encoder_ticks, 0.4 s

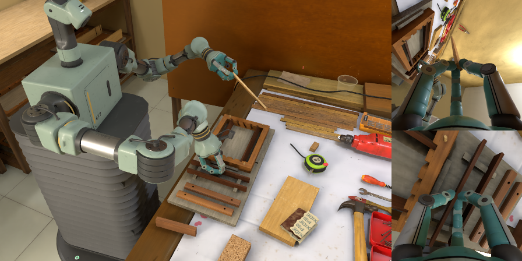R joints 92 12 -102 106 -148 102 -16, 521 -4 39, 42 -6 -91, -14 -99 0, 3, tips 0 -12 147, 6 6 145, -6 6 145. L joints -3 49 31 111 -91 66 4, 480 394 189, 77 -63 -11, 61 66 44, 3, tips 0 13 147, 6 -5 145, -5 -5 145. Torso joints 262. Base. Camera 668 -801 911, -21 73 -65, 96 27 -1
3090,2189,891,3248,365,3203,1862,3,0,-12,147,6,6,145,-6,6,145,2019,2608,2397,3308,1012,2804,2091,3,0,13,147,6,-5,145,-5,-5,145,262,0,0,2048

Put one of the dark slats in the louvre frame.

3158,2192,908,3268,416,3214,1798,0,0,3,139,-2,-6,138,1,-6,138,2019,2608,2397,3308,1012,2804,2090,0,0,0,141,-4,2,138,5,4,138,262,0,0,2048
